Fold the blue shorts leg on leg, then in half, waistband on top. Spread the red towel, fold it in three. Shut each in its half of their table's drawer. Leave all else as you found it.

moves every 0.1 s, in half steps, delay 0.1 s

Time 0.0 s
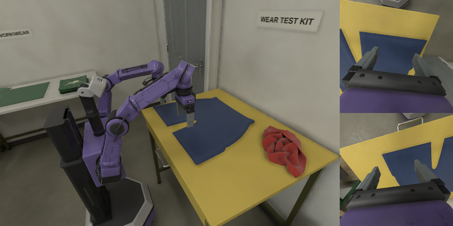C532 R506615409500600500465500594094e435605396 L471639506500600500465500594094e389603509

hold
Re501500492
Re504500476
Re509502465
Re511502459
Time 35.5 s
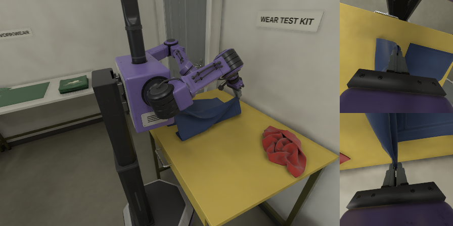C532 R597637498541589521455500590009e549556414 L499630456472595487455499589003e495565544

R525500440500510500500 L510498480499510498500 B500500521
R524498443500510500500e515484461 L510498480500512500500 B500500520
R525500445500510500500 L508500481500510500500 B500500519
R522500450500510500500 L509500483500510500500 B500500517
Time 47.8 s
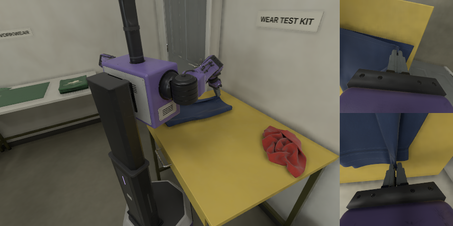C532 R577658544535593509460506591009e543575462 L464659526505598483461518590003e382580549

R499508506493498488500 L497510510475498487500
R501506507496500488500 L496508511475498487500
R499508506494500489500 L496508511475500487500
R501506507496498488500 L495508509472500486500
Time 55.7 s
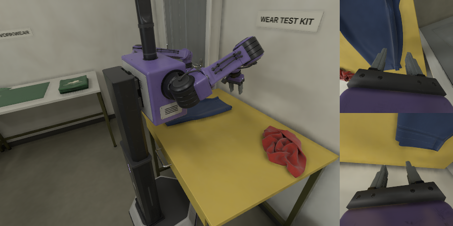C532 R596635507523596518432502573051e569549421 L527636549513598484519514597052e438574573

R485510494496460505500e517526479 L543506510504520495500
R486510495496460505504 L542506508504520495500
R488510497496460505500 L542506508504520495500
R489510499496458505505 L541506506504520495500
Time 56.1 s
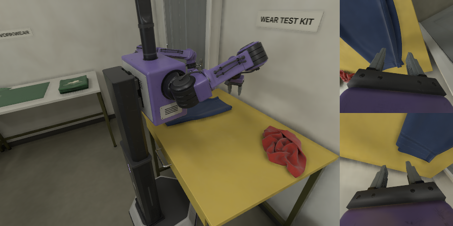C532 R593637506515597521416501555051e572553417 L534637550514598484531511594057e445575574

R490510497495458504500 L541506506502520493500e536512497
R492510499496458505500 L542508505501522494500
R493514501498460504500 L549510505502528496500
R494518502501460504500 L556514504500534497500
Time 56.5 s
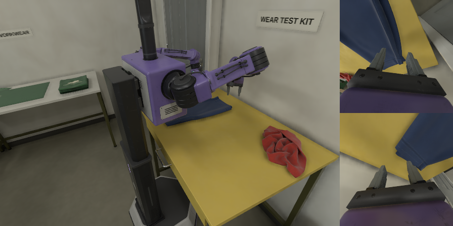C532 R591638506508597521406500535056e574557416 L541638551514598484541509591057e451576573

R492522503501460504500e508536497 L563518499500538497500
R492524506501458504500e507544499 L566520494499540496500
R490526510501458504500e503542508 L567524488499542496500
R490528513501458504500e500540513 L566526484499542496500
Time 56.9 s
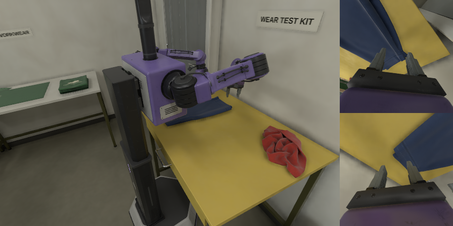C532 R590642506499597522400498508056e575563416 L552641552512597480561508579057e462578572

R488530517501460504500 L565530482500542497500
R488530517501460504500 L564532478500540497500
R488532520501460504500 L564534475500540497500
R489534519502460503500 L562534472500540497500
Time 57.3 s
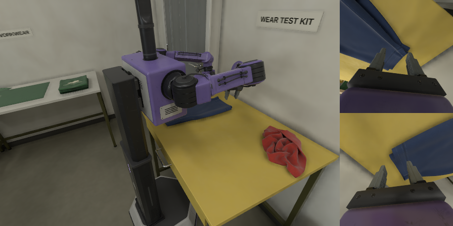C532 R588647509491597522401495484056e575570419 L563646549508597477579508561057e476582567

R491530517502466503500 L553530474500534497500
R491524512502474503500 L540524479499526498500e549524462
R493514508501484502500 L524514489
L511508494500506497500
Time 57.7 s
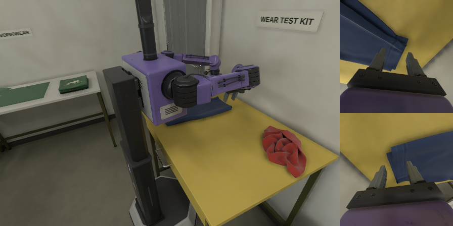C532 R586652512485597520407493463056e573576423 L573652544504597475590507543057e487585559

hold
hold
L498500501500500500500
hold
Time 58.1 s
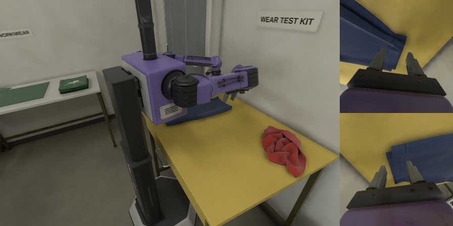C532 R586653512484597520409493460056e573577424 L574653544504597475591506540057e489587558

hold
R500506500 L502506496
R500512503 L501512492
R500524503498500501500 L503524485500500503500
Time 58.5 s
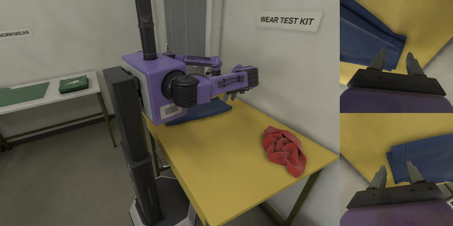C532 R586653512484597520409493460056e573577424 L574653544504597475591507540057e489587558

R498532504 L504532482
R498538504 L504538479
R498538504498500501500e490528510 L506538478
R501530504 L504532482498500501500
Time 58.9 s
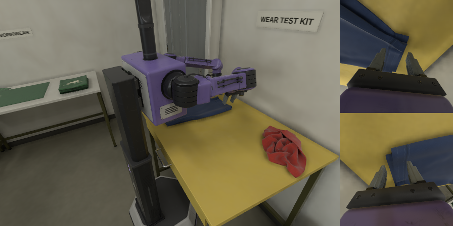C532 R586658513483597519409492460056e571579426 L574658541502597475591508540057e491589556

R498524504 L503524485
R500514503 L501514492
hold
hold
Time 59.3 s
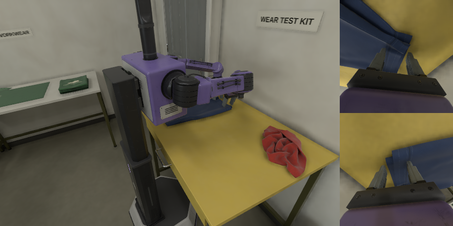C532 R586662514483597518409491460056e570583428 L575662538502597474591509540057e492591554

hold
L500500500
R500502497 L500502500
R499506498 L499504498
R499510498 L499504498
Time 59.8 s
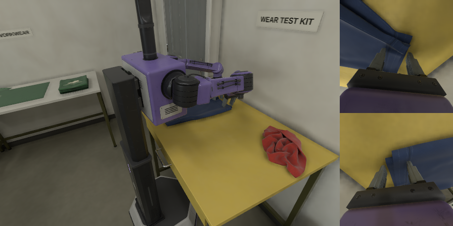C532 R586663514483597518409492460056e570583428 L575663538502597474591509540057e492591554

R500512500 L499504498
R500512500
R500512500 L500504500
R497510500
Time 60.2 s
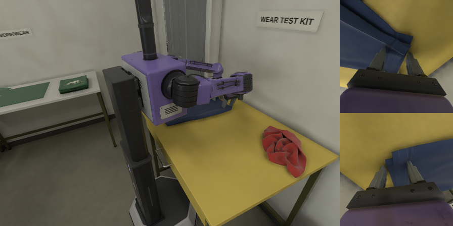C532 R586665514483597518409492460056e570584428 L575664538502597474591509540057e492591554

R499510498 L500504500
R499510498
R499512498
R499512498 L499504498
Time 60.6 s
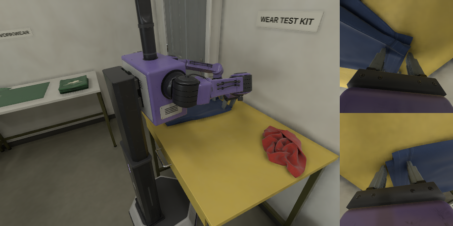C532 R586666514483597519409492460055e569585429 L575664538502597474591509540057e492592554

R499514498
R499512498 L500506500
R499510498
R499510498500500503500 L501504502
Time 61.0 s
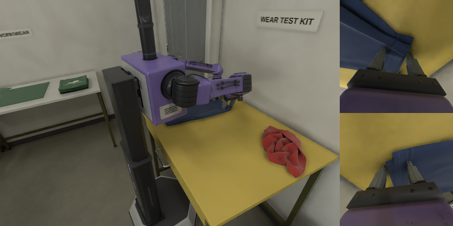C532 R586666514484597519409492460055e569585429 L575665538502597474591509540057e492592554

R499510498500500503496 L501504502501500502494
R496508498 L500506500
R496508498498500501490 L499504498500500500496
R493508498 L496504498
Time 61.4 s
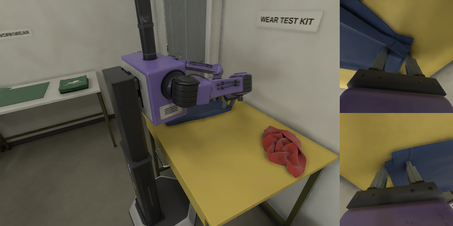C532 R585666513483597519409492460046e569585428 L575665538502597475591509540046e492592553

R493508498500500500495 L493502498500500500494
R492508496 L493504498
R495510496500500500495 L495504496500500500495
R495508496 L496504498
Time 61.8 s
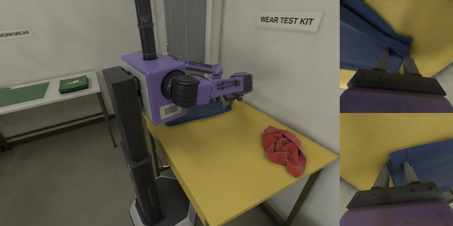C532 R584666513483597519409491460041e570585428 L574666537502597475591509540040e491592554

R495510496500500500495 L494504499500500500495
R492510496 L494506499
R495510496500500500494 L493506498500500500494
R495508496
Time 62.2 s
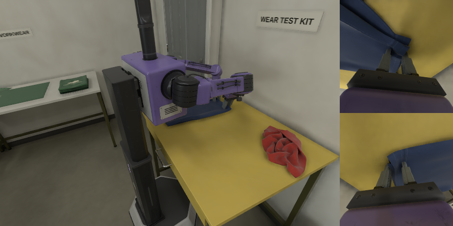C532 R583666513482597519409491460027e570584427 L573666537502597475591508540025e490592555

R495510496500500500494 L493506498498500501495
R495510496
R495510496500500500494 L493508498500500503494
R495508496 L493508498
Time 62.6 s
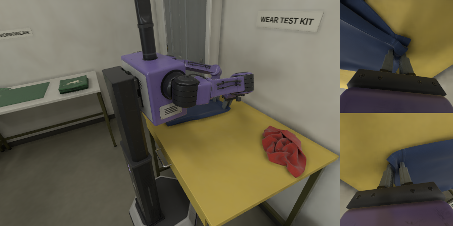C532 R582666512482597519409491460017e571584427 L572666536502597474591508540016e490592556

R496510495499500498494 L494506499501500502495
R496510495 L494506499
R496510495500500500496 L494506499500500500496
hold
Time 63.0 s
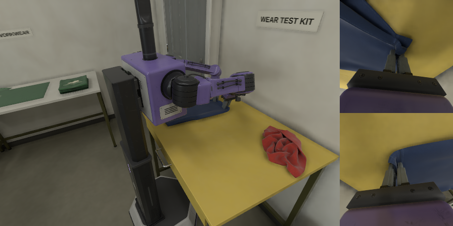C532 R581666512483597519409492460009e571583426 L571666536502597475591509540007e489592556

R499510498498500501495 L498508501
R500510497497498500495
L500506503
hold
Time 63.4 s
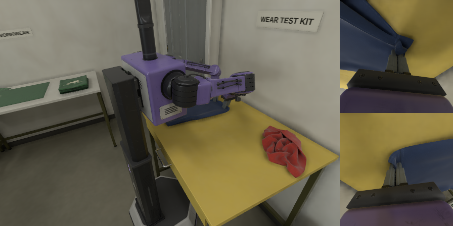C532 R581666512483597519409492460007e571583426 L570666536502597474591508540007e488592557

hold
hold
hold
L500508503
hold
hold
hold
L500506503
hold
hold
hold
R500508497 L500508503
hold
R500510497
hold
hold
hold
hold
L500506503
hold
hold
L500508503
hold
hold
hold
L500506503
hold
hold
L500508503
hold
hold
L500506503
hold
R500512497
hold
R500510497
L500508503
hold
hold
R500512497 L500506503
hold
hold
R500510497
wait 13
R500508497 L500504503
R499504498 L498500501
R498496497 L498494501
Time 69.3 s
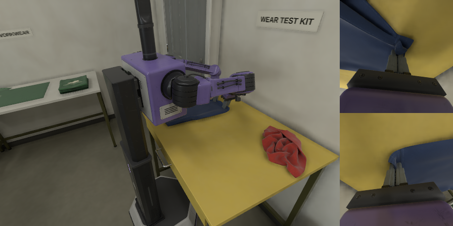C532 R581666512483597519409492460007e571583426 L570666536502597474591508540007e488591557

R495488496 L496484501
R494476495 L493472501500500500495
R491464495 L489462499
R488458494 L486458498
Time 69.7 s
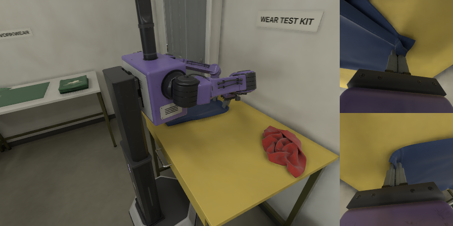C532 R580664512483597518409491460006e572581425 L570664536502597474591509540004e487590558

R487462493 L486462498
R489474496500500500500 L489474499
L494488499
hold
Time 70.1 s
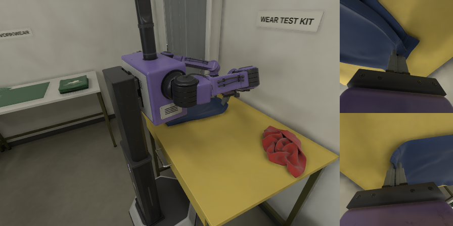C532 R578658511483597519409492460006e573576423 L568657535502597474591508540004e485586561

hold
hold
L501504502
L501508502
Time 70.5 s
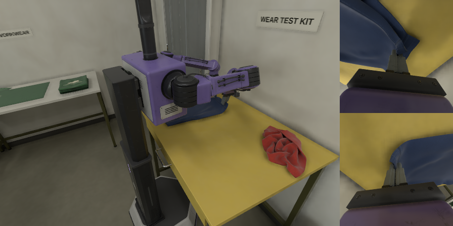C532 R578657511483597519409491460006e573576423 L568657535502597474591509540004e485586561

L504516502
L508518504501500502515
L512516506501500502513e513514487
L518510506500500500524
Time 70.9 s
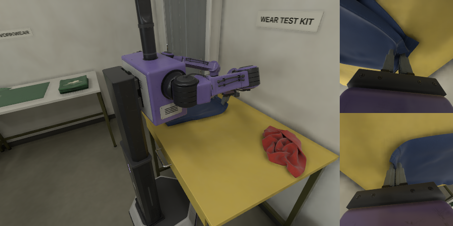C532 R578657511483597519409491460006e573576423 L568659536502597474591509540018e486587560

L521506507
L521502511500500500516
L517498515501500504500
L514494517503500510506
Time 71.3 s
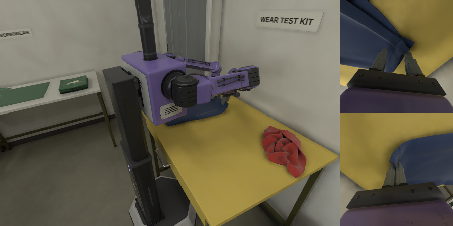C532 R578657511483597518409491460006e573576423 L572660537501597474591510540050e489589557

L508490519504500512500
L505488519503502513504
L500486520503502510500
L499486518503502510500
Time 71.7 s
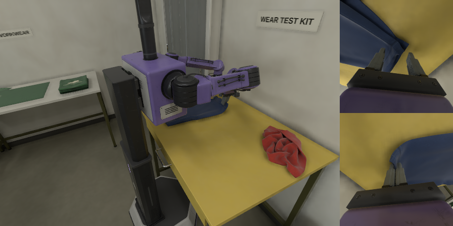C532 R578657511483597518409491460006e573576423 L573659541494597475591515539060e494588554

L499488518502500509500
L500490513
L501494507501500504500
L500498503501500502505
